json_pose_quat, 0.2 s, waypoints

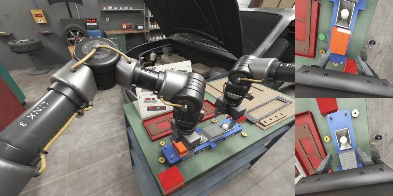R 611 -312 101, 5 -8 -100, -86 -52 0, 74. L 445 -97 100, 7 -11 -99, -85 -52 -1, 74. Base. Camera 136 10 556, 80 10 -59, 12 -99 0
{"right": {"position": [0.611, -0.312, 0.101], "rotation": [0.022, 0.870, -0.491, 0.042], "gripper": 0.074}, "left": {"position": [0.445, -0.097, 0.100], "rotation": [0.028, 0.870, -0.489, 0.059], "gripper": 0.074}, "base": [0.000, 0.000, 0.000]}

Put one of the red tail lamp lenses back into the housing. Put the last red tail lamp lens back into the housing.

{"right": {"position": [0.657, -0.368, 0.102], "rotation": [0.056, 0.867, -0.485, 0.099]}, "left": {"position": [0.390, -0.070, 0.101], "rotation": [0.074, 0.863, -0.480, 0.136]}}
